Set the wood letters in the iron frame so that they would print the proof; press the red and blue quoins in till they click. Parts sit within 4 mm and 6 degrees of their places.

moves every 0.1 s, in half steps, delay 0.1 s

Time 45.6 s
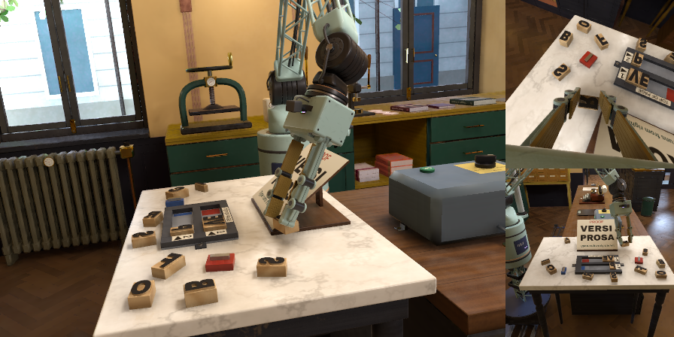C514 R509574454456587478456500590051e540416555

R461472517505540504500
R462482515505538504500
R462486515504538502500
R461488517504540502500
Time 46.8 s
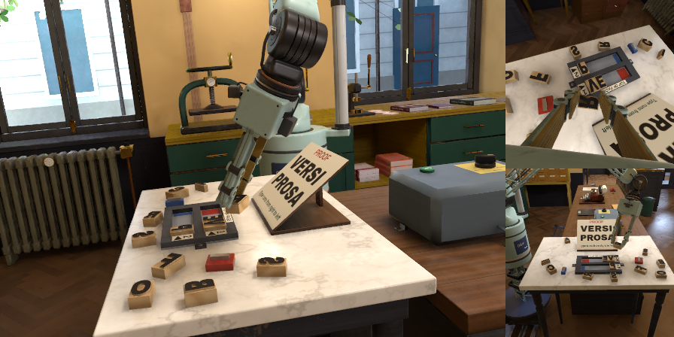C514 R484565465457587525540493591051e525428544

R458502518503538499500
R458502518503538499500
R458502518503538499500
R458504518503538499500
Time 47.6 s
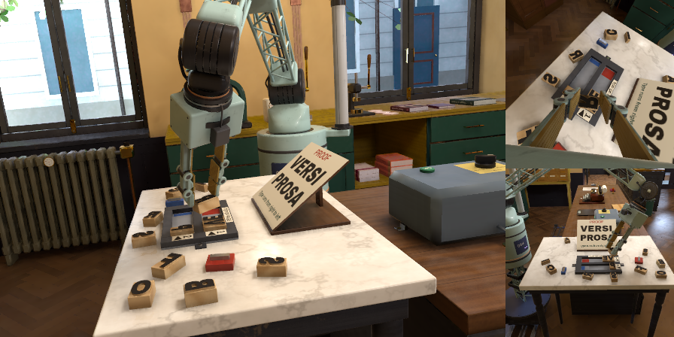C514 R465566472481586547583489555051e504442538

R455512520501538498500
R454514522502536496500
R456518521502534496500
R464520518501526498500
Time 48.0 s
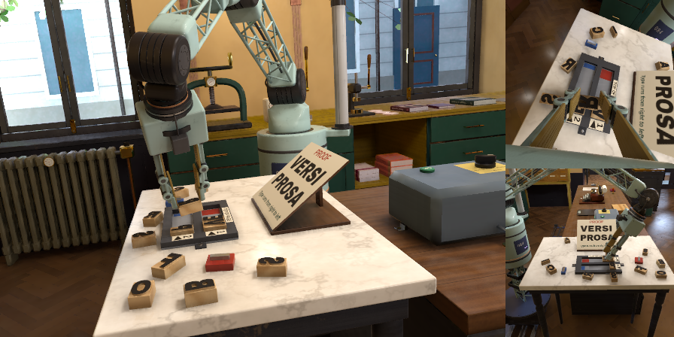C514 R455568476496586551595487529051e491448537

R473518514500516500500
R486516506
R494514504
hold
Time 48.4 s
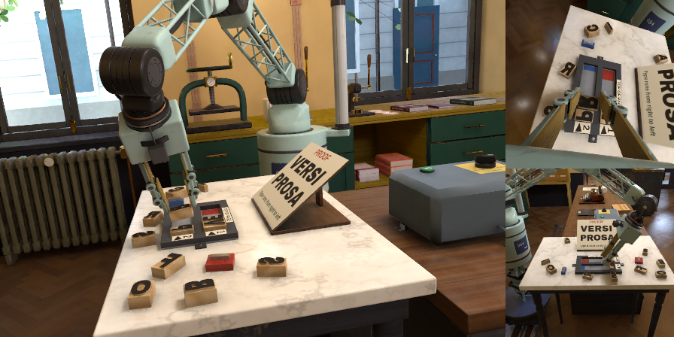C514 R451572479503586552597486519051e483452538

hold
hold
hold
R498510499
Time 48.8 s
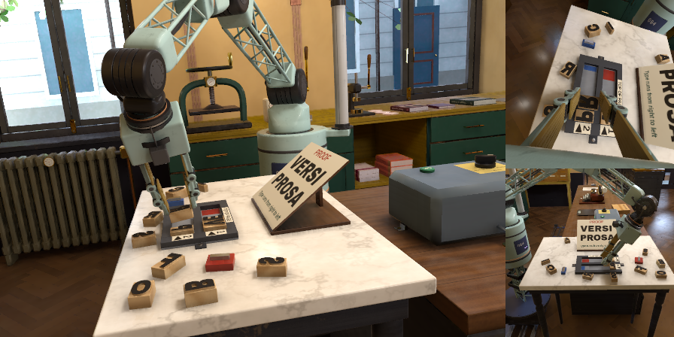C514 R451573479502586551597486519051e483452538

R498520499503498499500
R500524500
R501520498502500501500
R498514499499500502500
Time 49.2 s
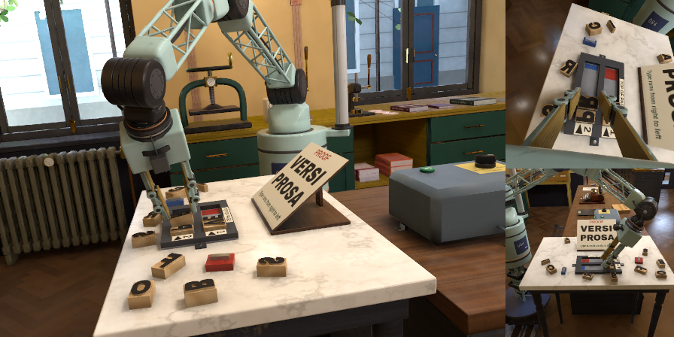C514 R451576479502585553597486520051e483455537

R496512498498500504500
R501514498496500513500
R506518496494500522500
R506512496497500521500
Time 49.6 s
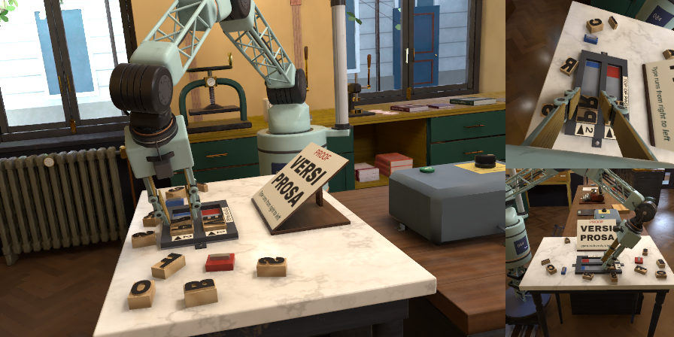C514 R451580479496586551598493520051e484455536

R503506499500500509510
R503502499499500502508
R500502500
hold
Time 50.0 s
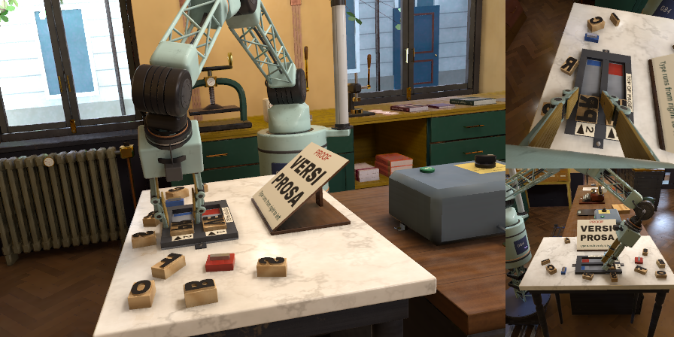C514 R451581478490586550598500520059e489453536

hold
hold
R500478500
R500458496500498500509
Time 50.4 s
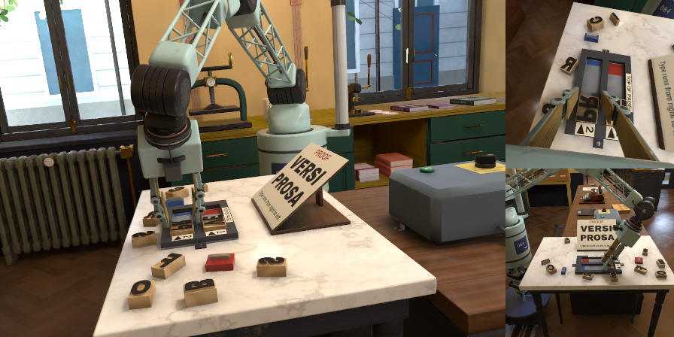C514 R451581478490586550598500520059e489453536

R502444479502488501500
R499448460505476503500
R501460447507468503500
R500472445507464503500
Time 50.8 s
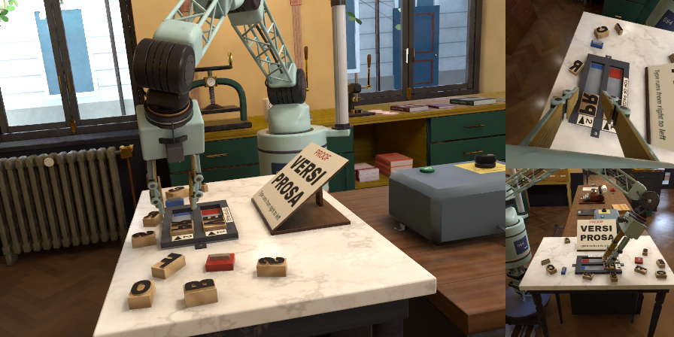C514 R451569472484585550595500531059e492451536

R501484443507462503500
R502488441506462505500
R501490443505462507500
R499492442505462507500
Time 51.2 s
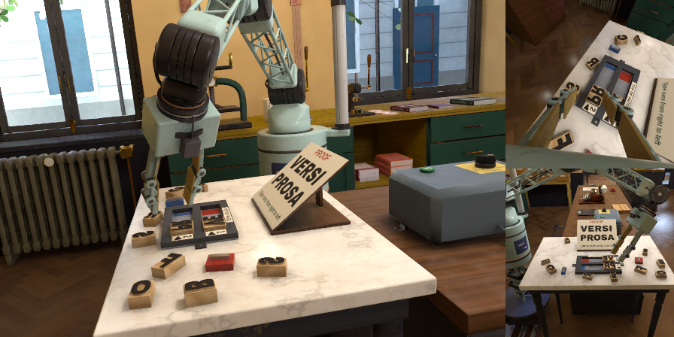C514 R452565460469583547583499555068e499458531

R499494442505462507500
R500498440505462507500
R500500440503462508500
R499500442503462508500
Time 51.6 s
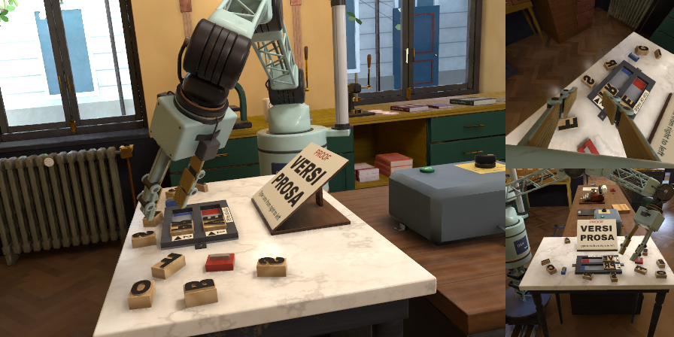C514 R452564448455579541566499576068e506465527

R499500442503460508500
R499502437501460507500
R498502439501462507500
R498504439498462508500
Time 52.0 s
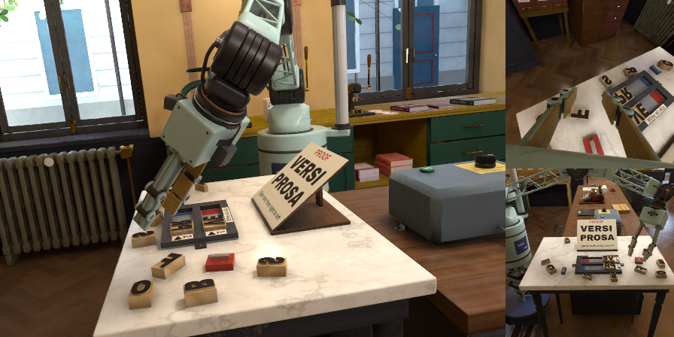C514 R451564435442576529543498590068e512469525

R498508439498462508500
R498508439498460508500
R498512435498460508500
R499512433498462508500
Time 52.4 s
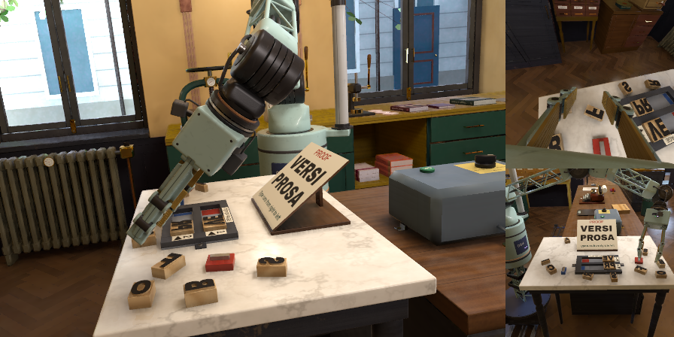C514 R451565423433573513517499598068e516468524

R496516429497462505500
R496524431497466505500
R495524446496476505500
R499526462496486503500
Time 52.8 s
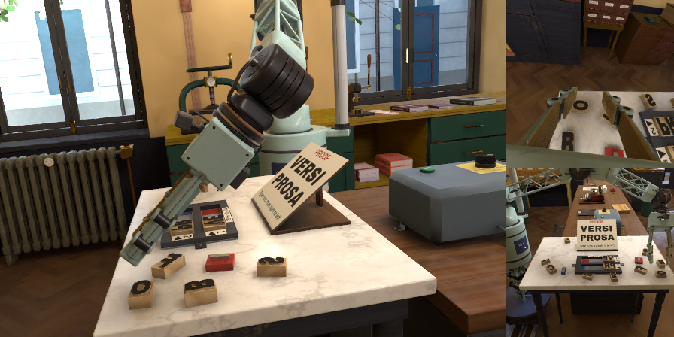C514 R450569409429570497494498600068e518471523

R499516479
R500512491
R499508497
hold
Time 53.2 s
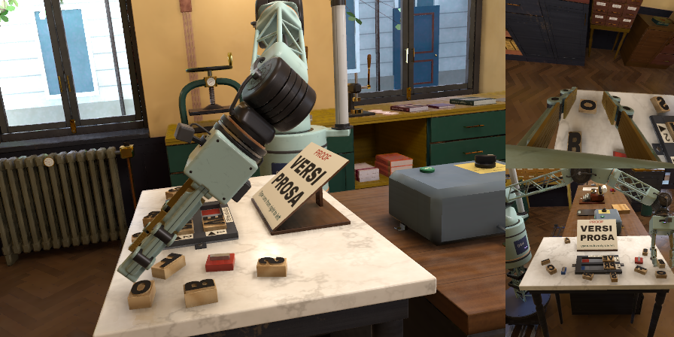C514 R450572405428569493490499600068e518475522

hold
hold
R502516501
R501530503
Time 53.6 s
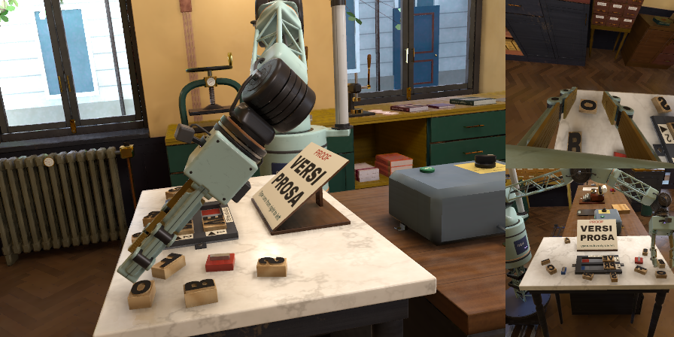C514 R450572405428569493490500599068e518475522

R499540502
R499536502
R500528500
R501520498
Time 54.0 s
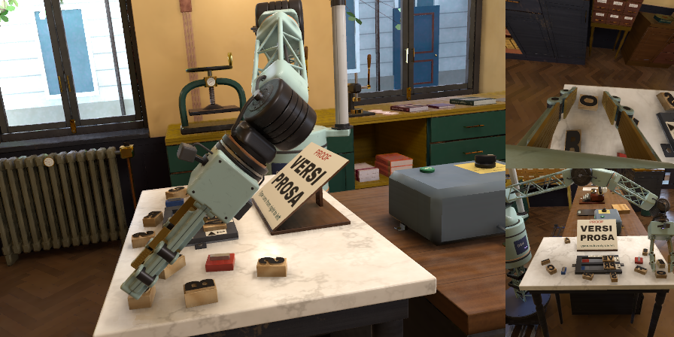C514 R450580405428569493490500599068e518478521

hold
R500504500
R499500502500500500478
hold
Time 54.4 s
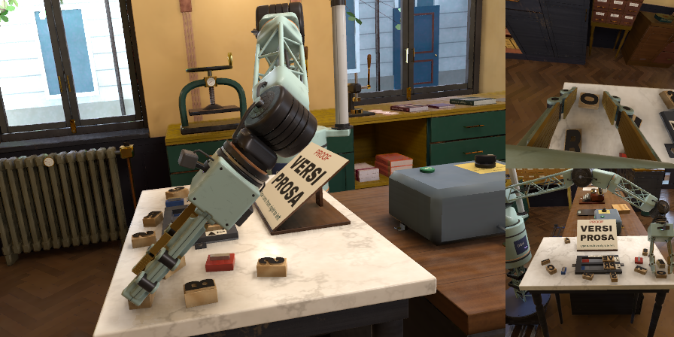C514 R450582405428569493490500599068e518480521

hold
hold
hold
hold
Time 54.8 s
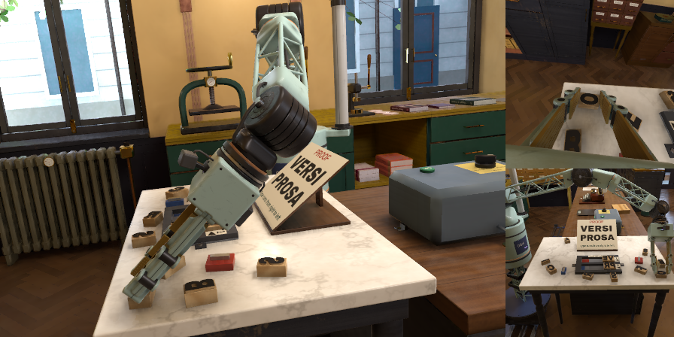C514 R450582405428569493490500599050e518480521

R500500500500500500494
hold
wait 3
R501478507
R502458519500506500500
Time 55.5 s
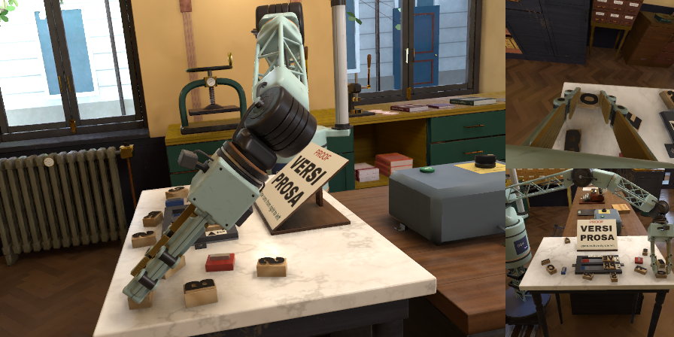C514 R450582405428569493490500599050e518480521

R505444540501518498500
R503448557504530497500
R503460568507538499500
R503470568507542499500
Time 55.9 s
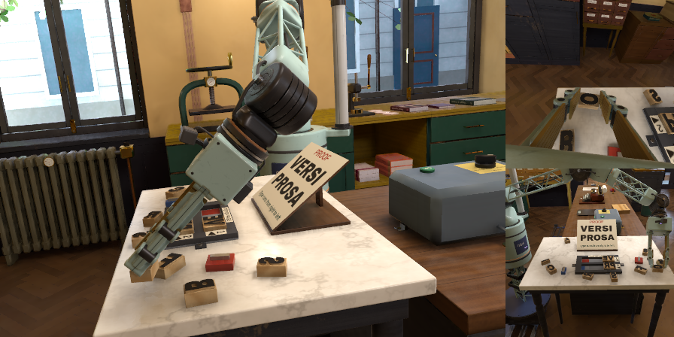C514 R451573413428570500500500600050e519472523

R501482567509544500500
R501484567508542502500
R501488567506542501500
R501492567507542499500
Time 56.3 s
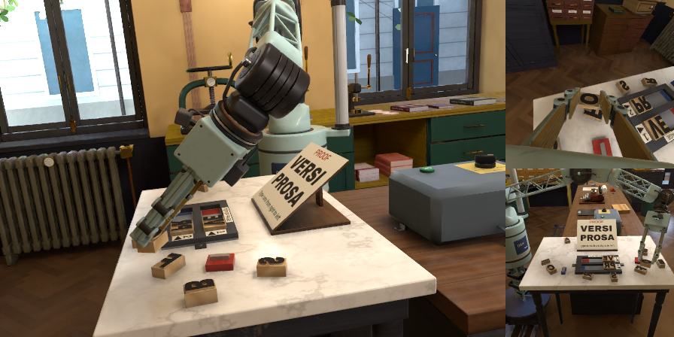C514 R451567427432570522529497596050e517476522

R502496565508542497500
R501496567508542497500
R498498568507542499500
R498498568507542499500
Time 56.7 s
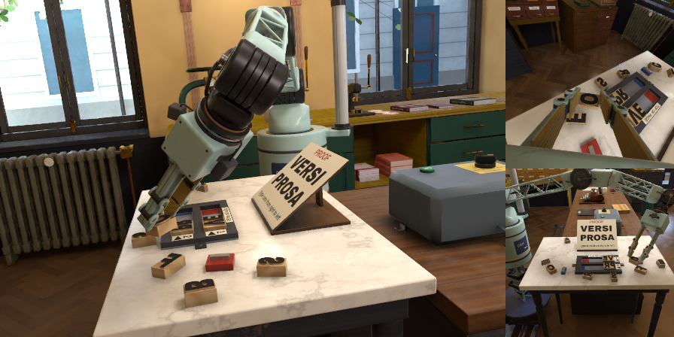C514 R451566441443570542555495583050e512483520

R499502571506542496500
R498504572506542496500
R499504571504542495500
R499506571505542494500
